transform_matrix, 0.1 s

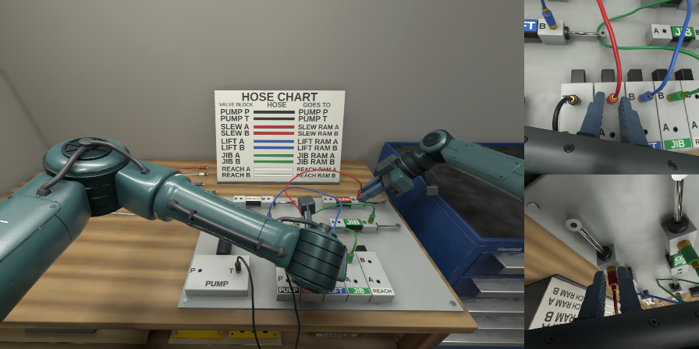R 617 -288 938, 16 57 -80, -97 26 -1, 17. L 407 -94 938, 57 -15 -81, -25 -97 0, 20. Base. Head 0 34. Camera 118 0 1346, 83 0 -56, 0 -100 0
right matrix: -0.208 -0.965 0.160 0.617 -0.777 0.262 0.572 -0.288 -0.594 -0.005 -0.805 0.938; gripper: 0.017
left matrix: 0.781 -0.254 0.571 0.407 -0.207 -0.967 -0.148 -0.094 0.590 -0.003 -0.808 0.938; gripper: 0.020
base: 0.000 0.000 0.000
head: 0.000 0.599

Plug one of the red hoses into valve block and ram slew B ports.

right matrix: -0.208 -0.965 0.159 0.616 -0.778 0.262 0.571 -0.288 -0.593 -0.005 -0.805 0.937; gripper: 0.022
left matrix: 0.780 -0.254 0.571 0.406 -0.207 -0.967 -0.147 -0.094 0.590 -0.004 -0.808 0.937; gripper: 0.024
